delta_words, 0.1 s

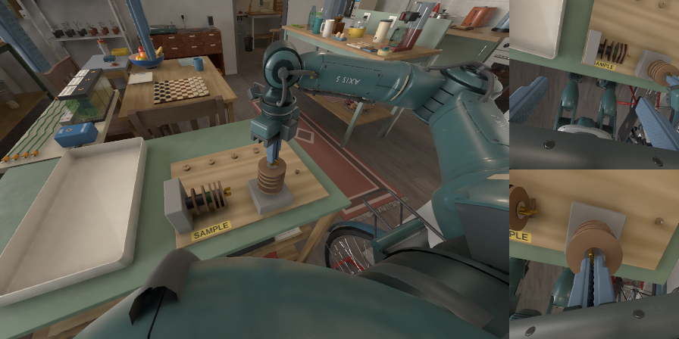R 46 302 332, 1 100 0, 68 -1 73, 3. L -196 59 254, 0 100 0, 93 0 37, 110. Base. Head -22 46. Camera 483, 0 73 69, 100 0 0

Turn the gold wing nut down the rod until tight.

R right 0 cw 25 open 40 L right 0 E500500
